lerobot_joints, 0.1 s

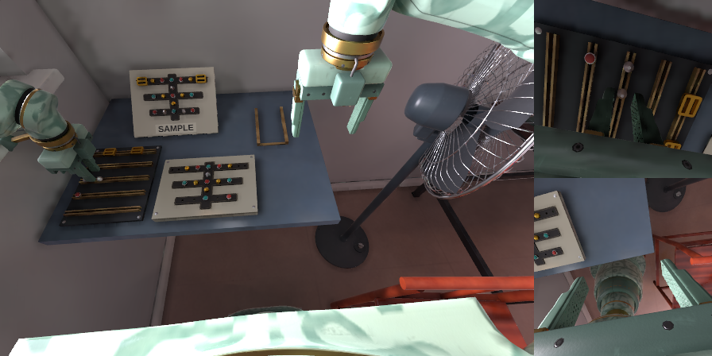R joints 104 35 -80 113 -124 125 35, 421 -127 242, 0 0 -100, 0 -100 0, 90. L joints 91 61 -99 88 -127 91 -88, 507 428 44, 1 13 -99, 100 0 1, 22. Torso joints 310. Base. Camera 148 -5 505, 55 -4 -83, -8 -100 0
{"right_j1.pos": 104.3, "right_j2.pos": 35.5, "right_j3.pos": -80.1, "right_j4.pos": 113.4, "right_j5.pos": -123.7, "right_j6.pos": 125.0, "right_j7.pos": 35.4, "right_grip.pos": 82, "left_j1.pos": 90.6, "left_j2.pos": 61.3, "left_j3.pos": -99.4, "left_j4.pos": 87.6, "left_j5.pos": -127.3, "left_j6.pos": 91.4, "left_j7.pos": -88.4, "left_grip.pos": 20, "t1.pos": 309.6, "forward.pos": 0.0, "left.pos": 0.0, "turn_left.pos": 0.0}

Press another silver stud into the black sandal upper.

{"right_j1.pos": 104.4, "right_j2.pos": 35.5, "right_j3.pos": -80.1, "right_j4.pos": 113.4, "right_j5.pos": -123.7, "right_j6.pos": 125.0, "right_j7.pos": 35.5, "right_grip.pos": 82, "left_j1.pos": 90.4, "left_j2.pos": 61.2, "left_j3.pos": -99.4, "left_j4.pos": 87.6, "left_j5.pos": -127.5, "left_j6.pos": 91.2, "left_j7.pos": -88.1, "left_grip.pos": 20, "t1.pos": 309.6, "forward.pos": 0.0, "left.pos": 0.0, "turn_left.pos": 0.0}
